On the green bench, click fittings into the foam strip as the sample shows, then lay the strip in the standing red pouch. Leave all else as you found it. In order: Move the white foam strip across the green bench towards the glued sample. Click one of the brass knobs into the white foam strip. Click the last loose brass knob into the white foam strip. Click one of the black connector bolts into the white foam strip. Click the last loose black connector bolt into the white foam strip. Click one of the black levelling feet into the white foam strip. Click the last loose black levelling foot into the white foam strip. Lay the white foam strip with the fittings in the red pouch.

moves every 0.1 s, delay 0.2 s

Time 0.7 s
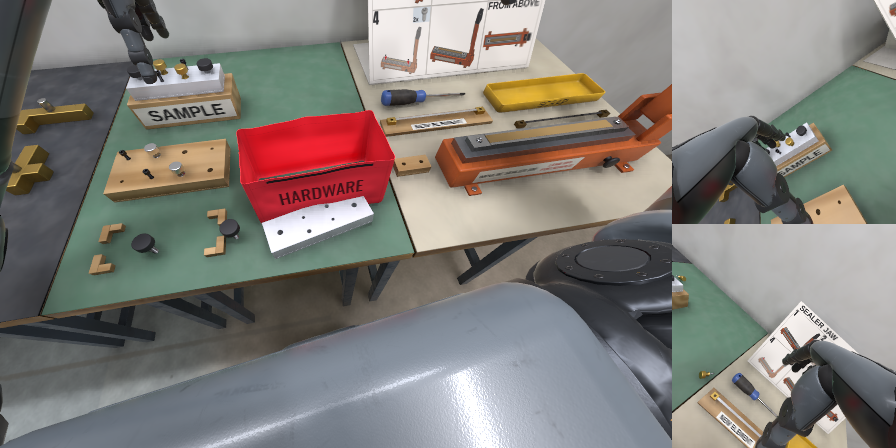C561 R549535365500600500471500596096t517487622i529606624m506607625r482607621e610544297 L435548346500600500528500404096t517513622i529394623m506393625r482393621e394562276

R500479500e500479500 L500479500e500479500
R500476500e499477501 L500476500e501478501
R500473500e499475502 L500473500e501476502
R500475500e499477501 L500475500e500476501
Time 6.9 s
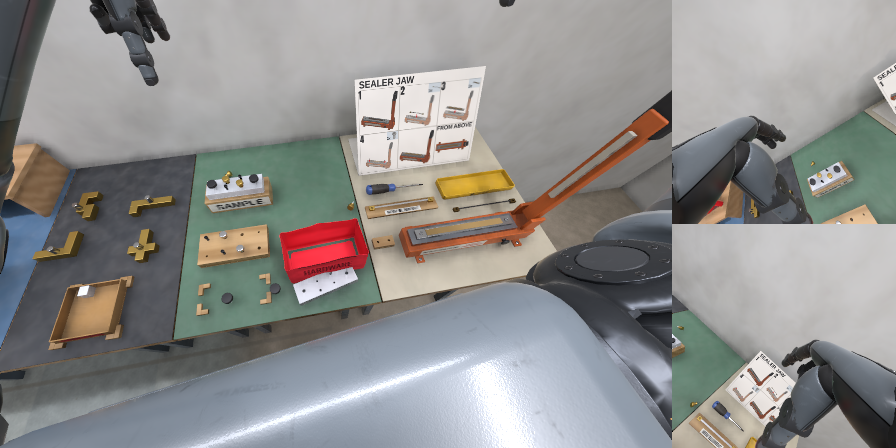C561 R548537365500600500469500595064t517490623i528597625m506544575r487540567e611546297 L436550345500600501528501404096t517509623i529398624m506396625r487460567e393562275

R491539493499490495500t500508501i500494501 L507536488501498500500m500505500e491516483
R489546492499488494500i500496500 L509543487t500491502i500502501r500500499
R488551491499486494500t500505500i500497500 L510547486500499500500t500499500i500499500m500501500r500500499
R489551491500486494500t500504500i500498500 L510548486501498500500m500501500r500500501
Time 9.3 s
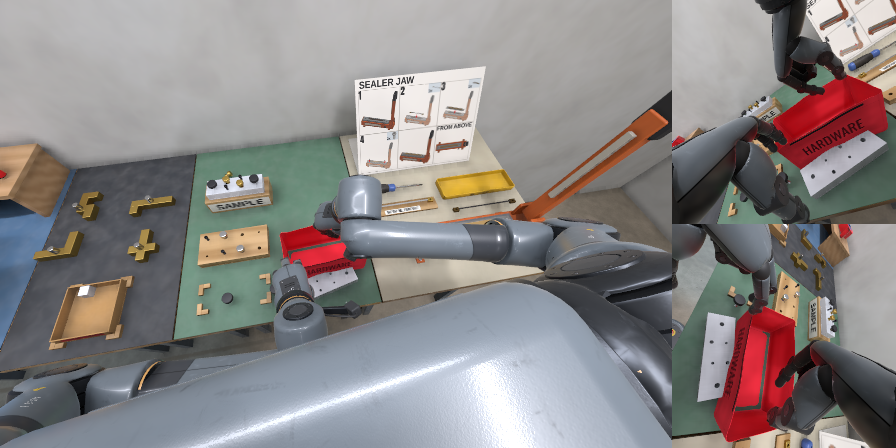C561 R501645322535592515411528534014t517521624i525559626m506544575r487540567e594596291 L481651289497600507539507408084t517504624i528403624m506403625r487460567e405609237

R500503501t500506500 L500528499e500501496
Rt500506500 L499520499
Rt500506500 L499512500
Rt500506499 L500506500
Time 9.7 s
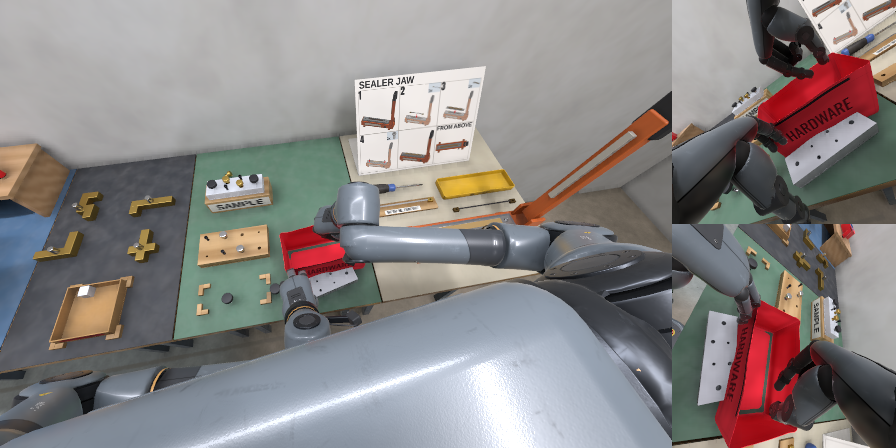C561 R501646322535593515410528534006t517527624i524556625m506544575r487540567e594596290 L481661288497600506539507408084t517504624i528403624m506403625r487460567e406610235

Rt500506499
Rt500505500
Rt500501500i500499500 L500500501
Rt501508497i499490496m500500498r500500498
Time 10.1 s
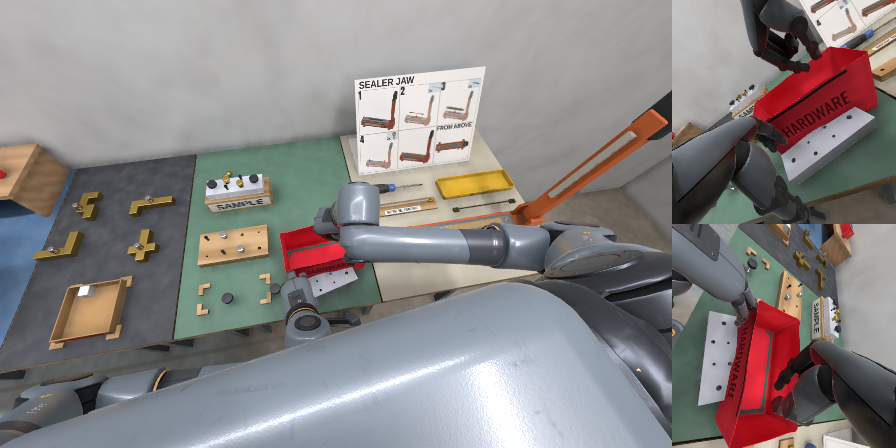C561 R501646322535593515410528534000t517534623i524557625m506544575r487540567e594596290 L481663288497600506539507408084t517504624i528403624m506403625r487460567e406610235

Rt500501500i500499500m500500499r500500499
Rt501508498i500494498m500500499r500500499
Rt502515495i499488494m500500497r500500497
Rt499497501i500504501m500500501r500500501
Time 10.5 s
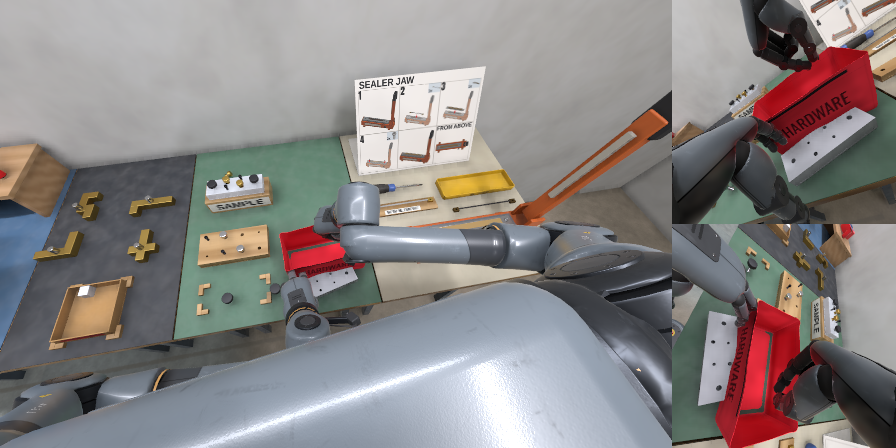C561 R501646322535593515410528534000t517538622i524552623m506544574r487540566e594596290 L481663288497600506539507408084t517504624i528403624m506403625r487460567e406610235

Rt500496502
R501503499499500500500
R501509498497500501500i500502501
R502517496494500503500
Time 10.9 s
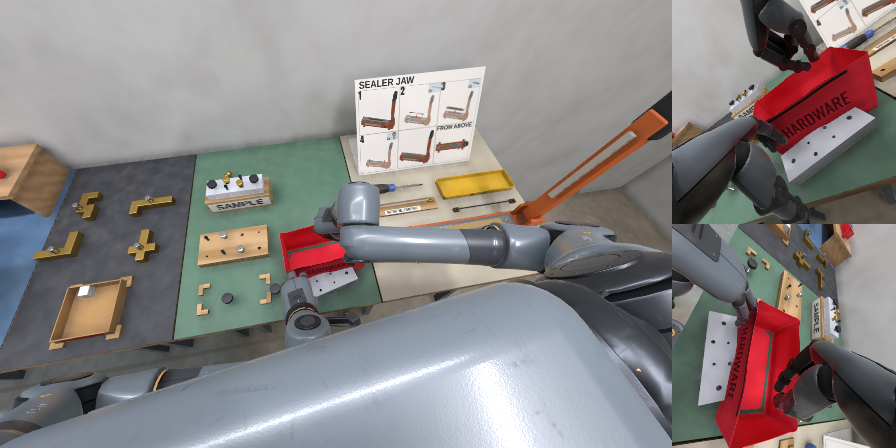C561 R501647322535593514410528534000t517537624i524556624m506544575r487540567e594596290 L481663288497600506539507408084t517504624i528403624m506403625r487460567e406610235

R503526494492500504500
R503533494491501505500
R500533496494503507500
R498532498498505508500
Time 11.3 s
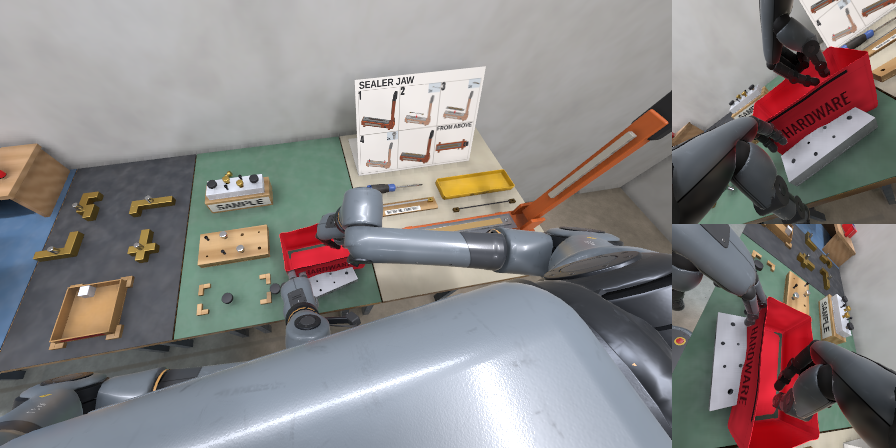C561 R502657319530595503409527532000t517537624i524556625m506544575r487540567e596597287 L481663288497600506539507408084t517504624i528403624m506403625r487460567e406610235

R498531499500506508500
R501527499501505507500
R510518501501503504500
R517511503501502502500 L500502500
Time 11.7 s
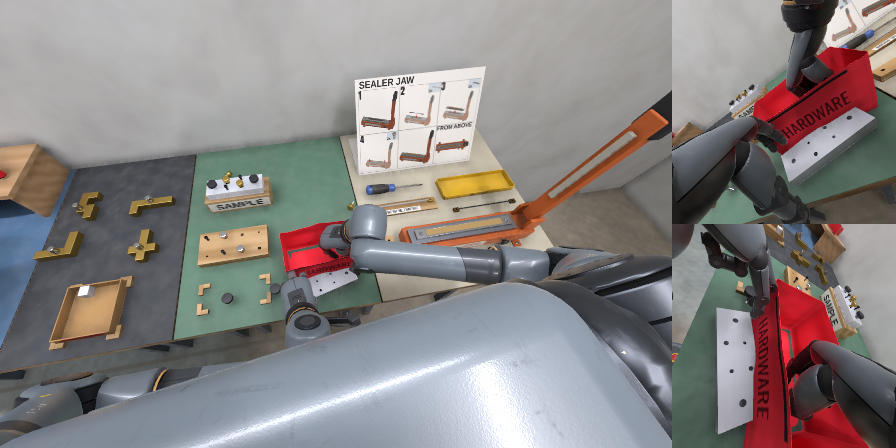C561 R501671319519598500409518538000t517537624i524556625m506544575r487540567e596601280 L481663288497600506539507408084t517504624i528403624m506403625r487460567e406610235

R518507504 L501506501
R515506503 L501509502500499500500
R508507502 L500509503
R502506500 L498508505
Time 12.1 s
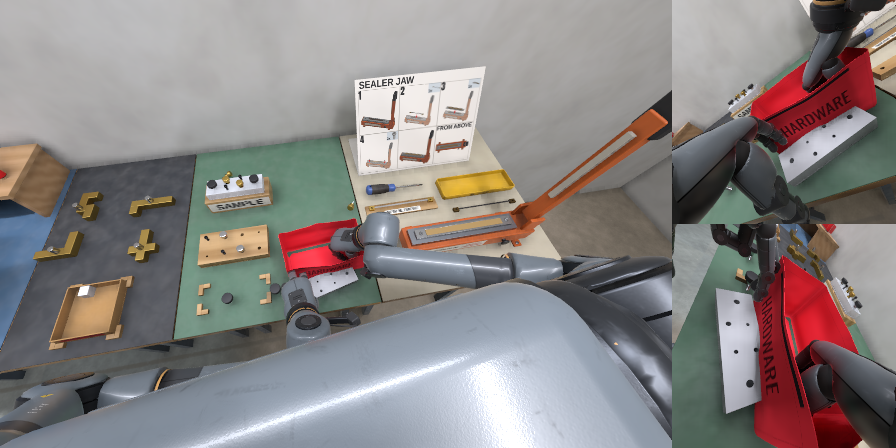C561 R508675320517599500410516540000t517537624i524556625m506544575r487540567e601598277 L481665289497600506539507408084t517504624i528403624m506403625r487460567e406611235

R500504499 L497506507
L497504508
L497503507
Ri500503501 L498502506
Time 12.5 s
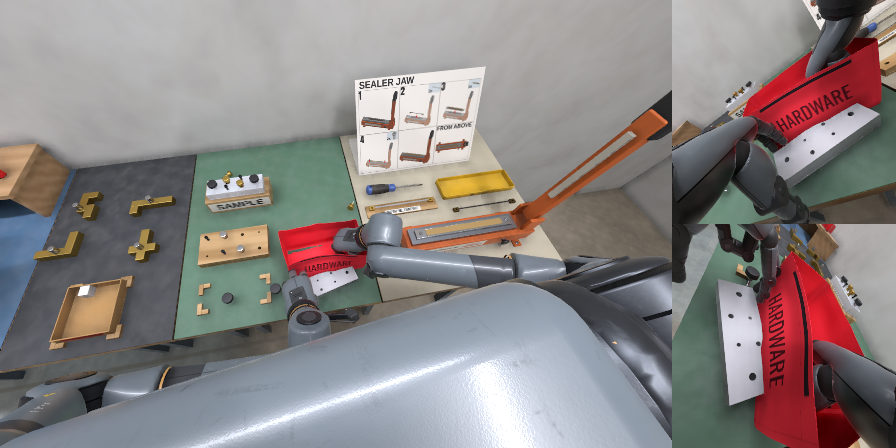C561 R508676321517599501410515540000t517537624i524554624m506544575r487540567e601599277 L480668292497600506539507408084t517504624i528403624m506403625r487460567e407611236

L499501503
Ri501504502
hold
Ri501505502
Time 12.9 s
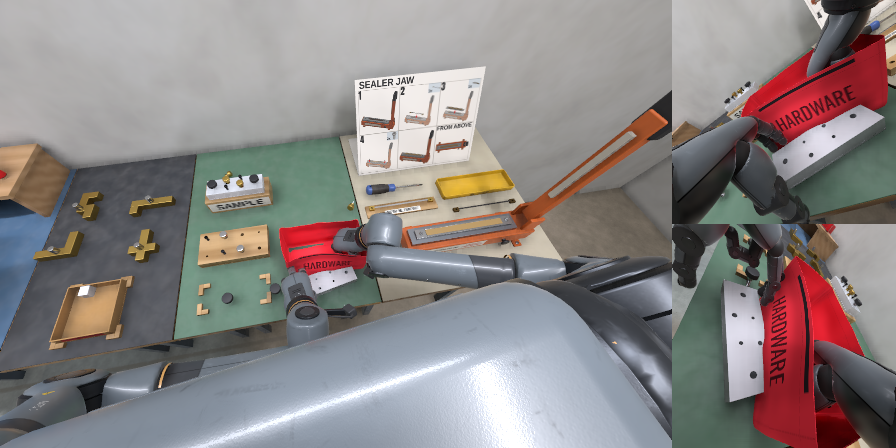C561 R508675320517599501410515540000t517537624i524554624m506544575r487540567e601599277 L480668293497600506539507408084t517504624i528403624m506403624r487460567e407610236

hold
Ri501506501
L499501501
R501505499i501507502 L498502503500501500500e497498504
R501506499 L498504504500502500500e496497505
L498506504500502500500
Ri501508502 L499507504500502500500m500499500
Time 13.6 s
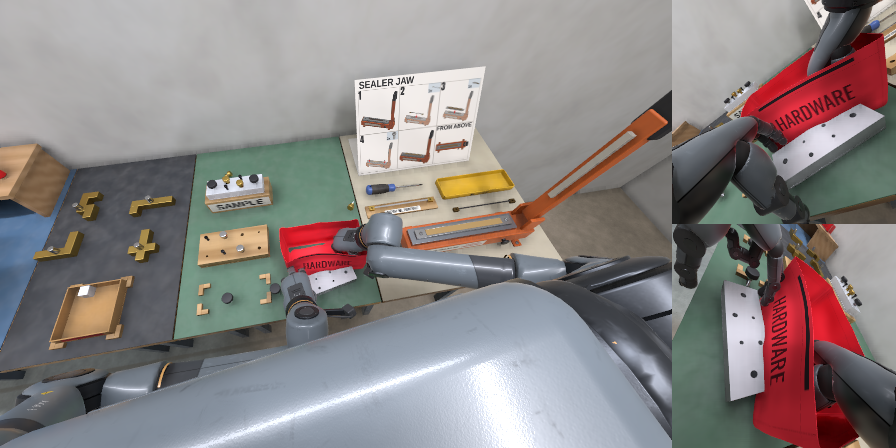C560 R508675321516599501410515540000t517537624i524554624m506544575r487540567e601599277 L479669294497600507538507408084t517504624i528403624m506403624r487460567e405609238

Ri501509502 L500508503
L500507501
Ri501510503 L500504500
hold
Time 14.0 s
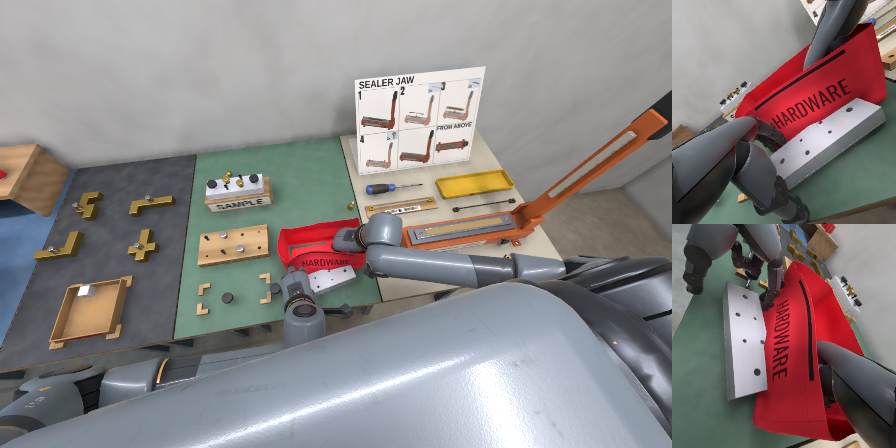C561 R508676321516599501410515540000t517537624i524554624m506544575r487540567e601599277 L479672295497600507536507407085t517504624i528403624m506402625r487460567e406609238

Ri501510503 Lm500501500
Ri501511503
Lt500499500i500502500
Lt500495500i499507500m500505500
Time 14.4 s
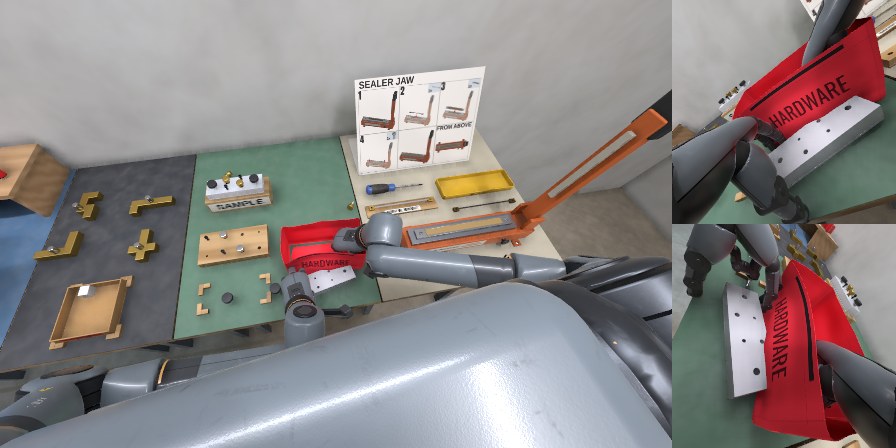C560 R508675321516599501410515540000t517537624i524554624m506544575r487540567e601599277 L479673295497600507536507407085t517504624i528403624m506403625r487460567e406610238

Ri501512504 Lt500495500
Lt500495500i499506500m500505500
Lt500495500i499507500m500505500
Ri501513503 Lt500495500i499506500m500505500
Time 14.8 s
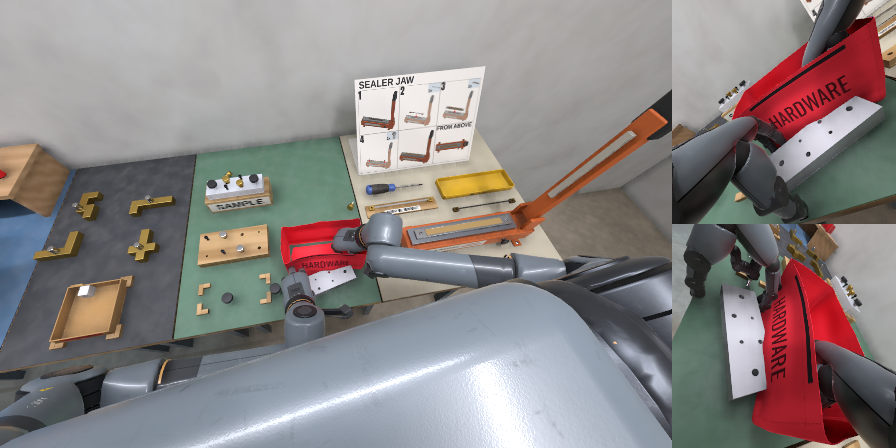C560 R508675321516599501410515540000t517537624i524554624m506544575r487540567e601599277 L479673295497600507536507407074t517499624i528409624m506407624r487460567e406610238

Ri501514503 Lt500495500i499506500m500505500
Lt500495500i499506500m500505500
Lt500496500i499506500m500505500
Ri502515503 Lt500496500i500505500m500505500
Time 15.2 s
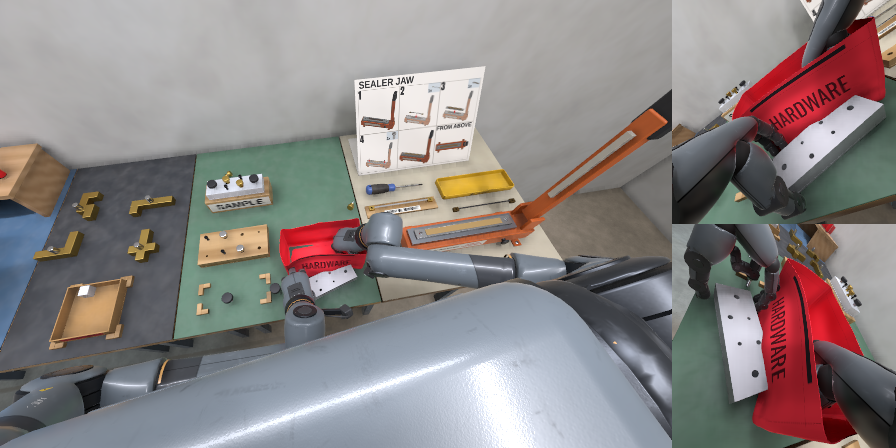C560 R508675321516599501410515540000t517537624i524554625m506544575r487540567e601599277 L479673295497600507536507407062t517493624i527416624m506414625r487460567e406610238

Lt499500500i500500501m500505500
Li500499500m500505500
Ri502515503 L500501501m500505500
Lt500499500m500501500
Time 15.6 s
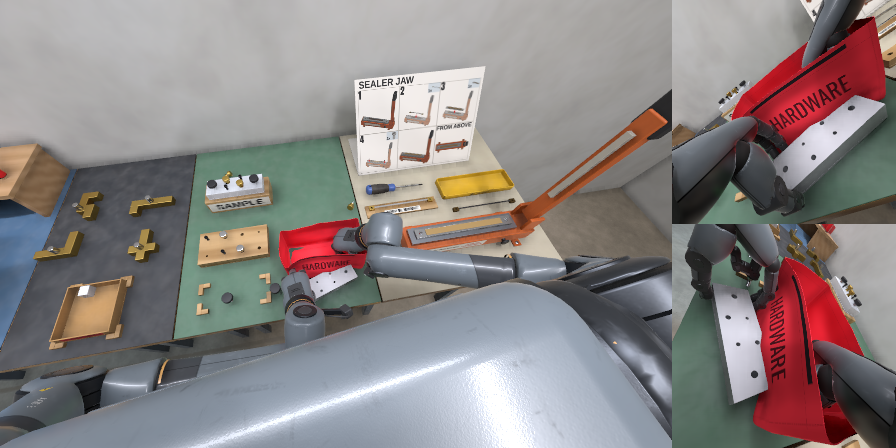C560 R508675321516599501410515540000t517537624i524555624m506544575r487540567e601599277 L479673295497600507536507407055t517491624i527419625m506420625r487460567e405610238

Ri502516504 Lt501487500i500506500m500505499r500500498
Lt502475497i499511499m500510497r500500497
Lt502469494i499515498m500514496r500500497
Lt502469494i499515498m500515496r500500497
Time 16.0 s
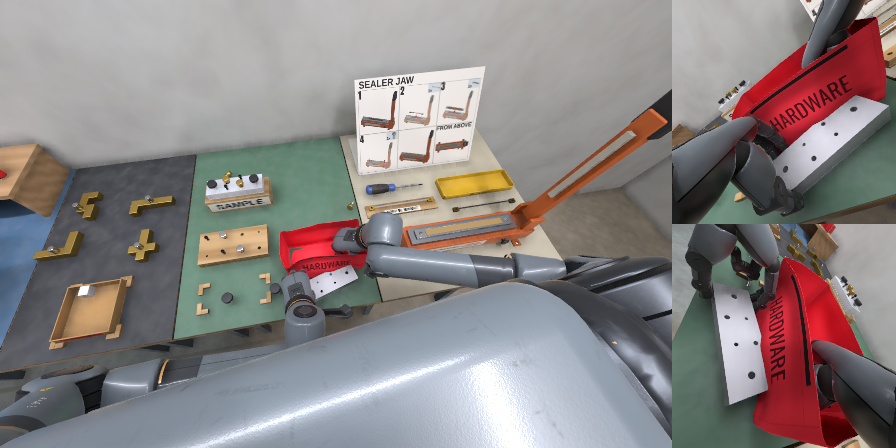C560 R508675321517599501410515540000t517537624i524555624m506544575r487540567e601598277 L479673295497600507536507407052t517489624i527420625m506422625r487460566e406610238

L499501502i499516498m500516496r500500497
Ri502517503 Lr500500497
Lt503469494i499516498r500500497
hold
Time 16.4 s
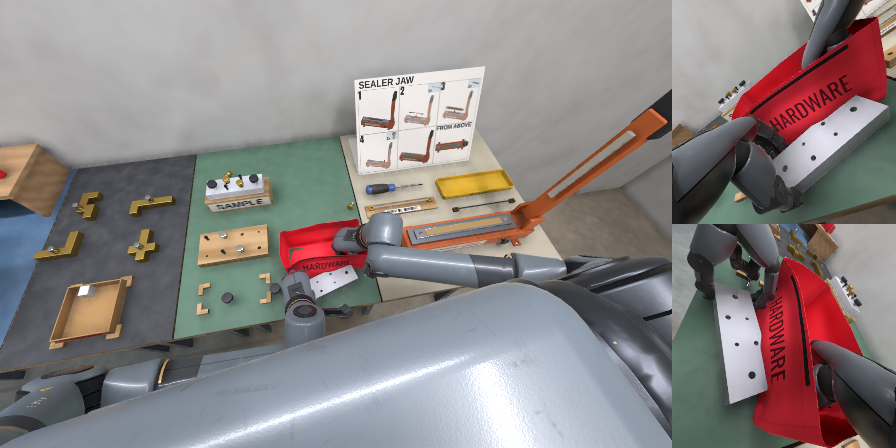C560 R508675321517599501410515540000t517537624i524555625m506544575r487540567e601598277 L479673295497600507536507407050t516488624i527421625m506422624r487460561e406610238

Lt503469493i499516497m500516496r500499497
hold
L498501498
Ri502517504 L497500496t503468493i499516497m500517495r500499499
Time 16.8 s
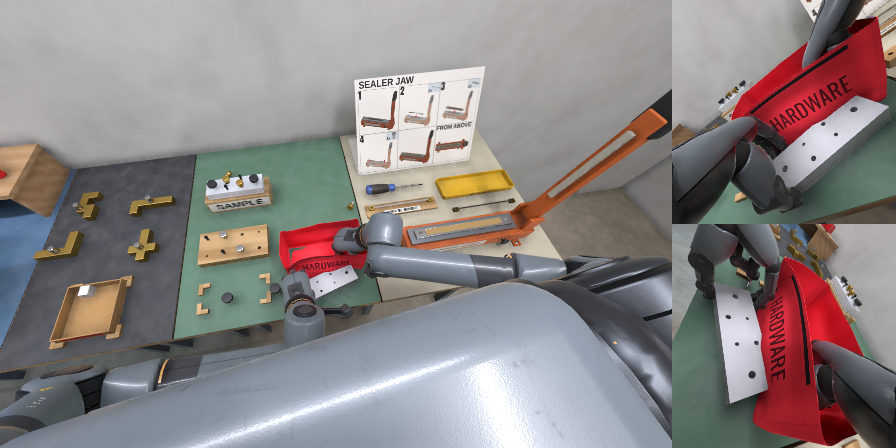C560 R508675321517599501410515540000t517537624i524556624m506544575r487540567e601598277 L479673295497600507536507407050t516488624i526421625m506422625r487459558e405610238

L497500494
L496501494
Ri502518503 L495501494
L495500494
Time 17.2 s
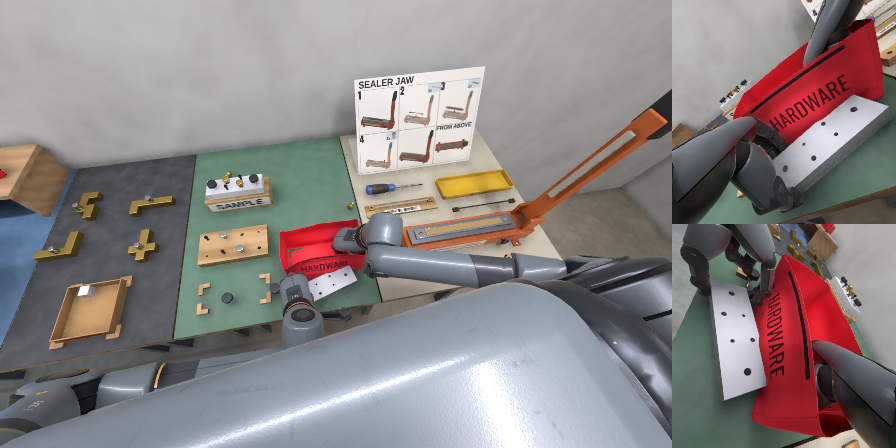C560 R508675321516599501409515540000t517537624i524556625m506544575r487540567e600598277 L478673293497600507536507407050t516488624i526421625m506422624r487458557e404609236

L496500494
L496500495
Ri501514503
hold
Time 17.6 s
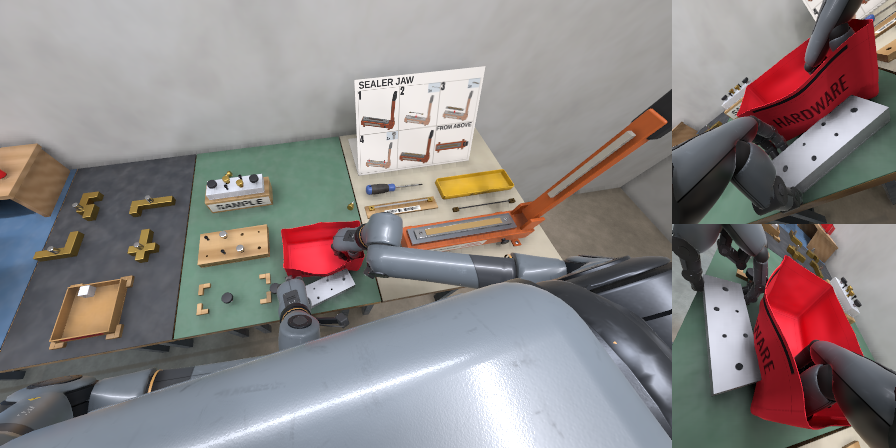C560 R508675321516599500409515540000t517537624i525558625m506544575r487540567e601598277 L476673290497600507536507407050t516488624i526421625m506422624r487458557e403609235

hold
Ri501513503
hold
Ri501513503
Ri501512503
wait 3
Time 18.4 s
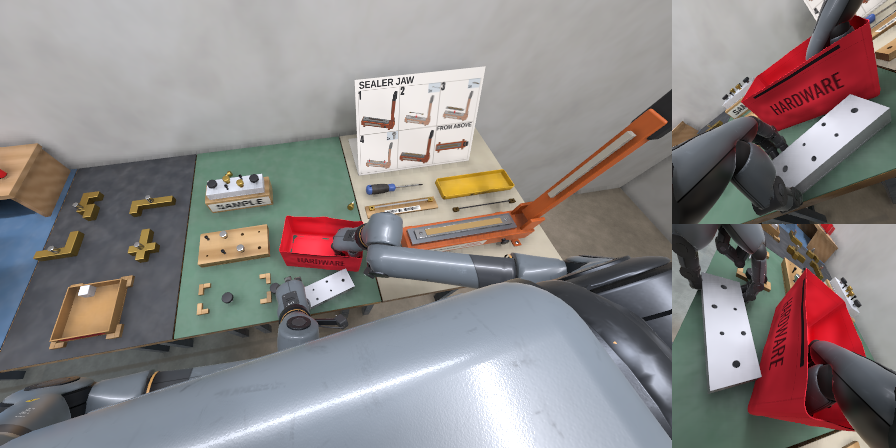C560 R508675321516599501409514540000t517537624i524557626m506544575r487540567e601598277 L476673290497600507536507407050t516488624i526421624m506422624r487458557e403608235

R502507500i501512503 L500497501500502500500
R502506500 L500493499500505500500
R502505500i501512502 L499487498500508499500e487489504
R502505500500498499500 L497482499499511499500e481484505
R501505500500495499500i501511501 L492478500499514500500e476478504
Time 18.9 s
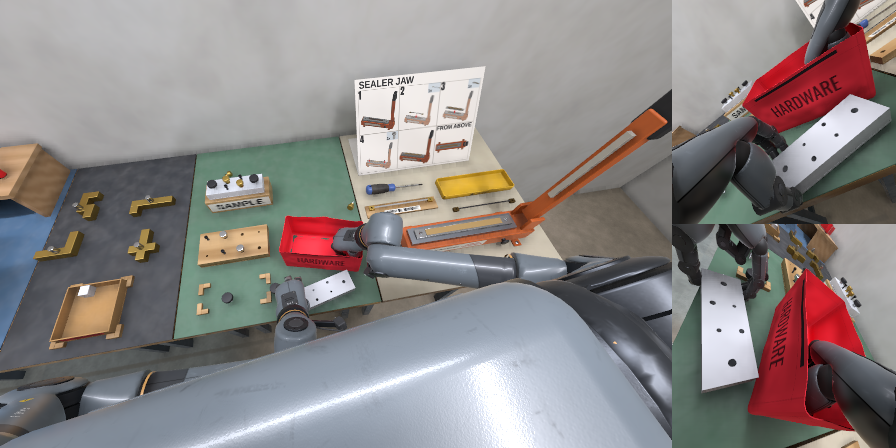C560 R508675320516599500409515540000t517537624i524558626m506544575r487540567e601598277 L476669289498600507530508405050t516488624i526421624m506422624r487458557e399606235

R501505500499492499500i501509501 L489477501500515500500e473473502
R500505500499490499500 L489479501500514500500
R500504500500489499500 L490482501500512500500
R501504499500490499500i501507502 L493487501500508499500
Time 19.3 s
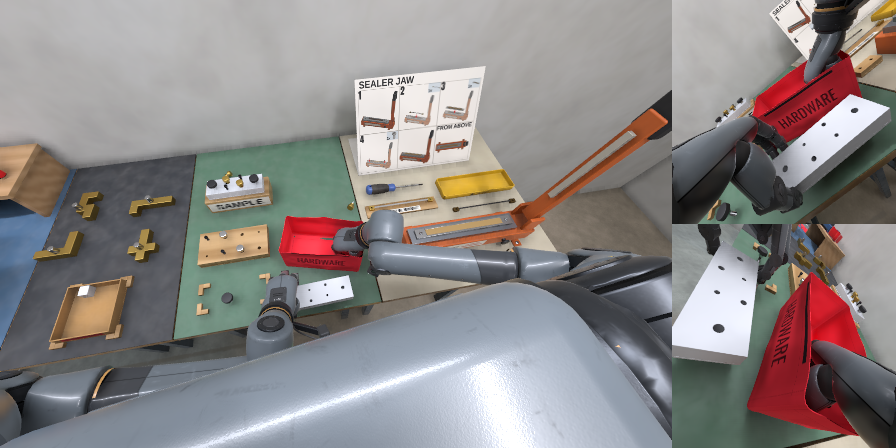C561 R508675320516599502406515529000t517537624i525559625m506544575r487540567e601596280 L472659289499600507508507401050t516488624i526421624m506422624r487458557e389595236

R501504499500491499500i501506502 L496491501500505499500
L498496500500503500500
R501504498499498499500i501505501
Ri501504501 L500500501
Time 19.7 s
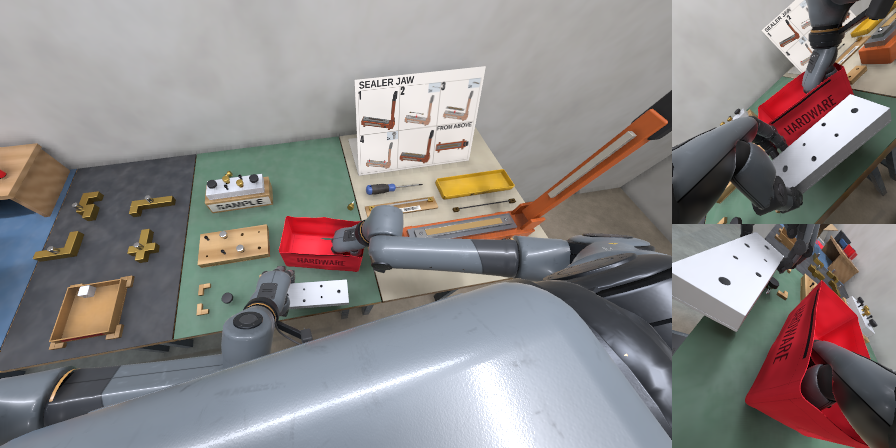C561 R508675321516599505403515518000t517537624i525559626m506544575r487540567e602593284 L470655289500600507499507400050t516488624i526421624m506422624r487458557e385589235

Ri500503501
hold
Ri500502501
hold
Ri500501500
L500500499
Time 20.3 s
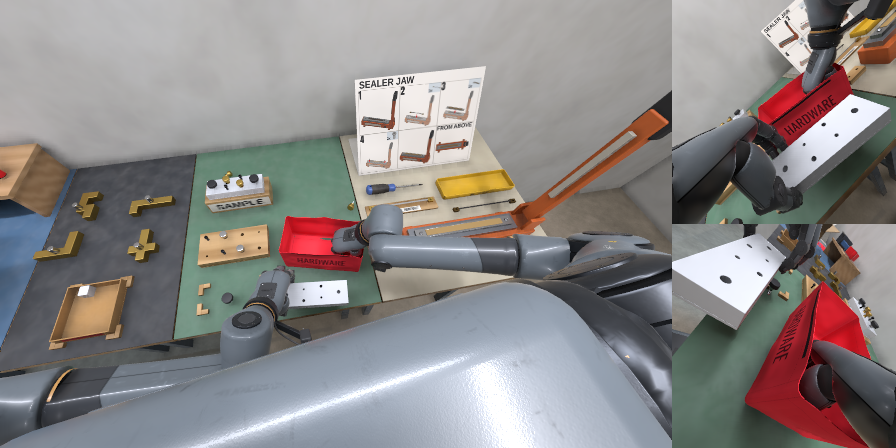C561 R508675320516599504403515517000t517537624i525559626m506544575r487540567e602593284 L470655289500600507499507400050t516488624i526421624m506422624r487458557e385589235

Ri500501500
Ri500501500 L500500499
Ri500499500
R502504499
hold
R500501499 L498498500500501500500
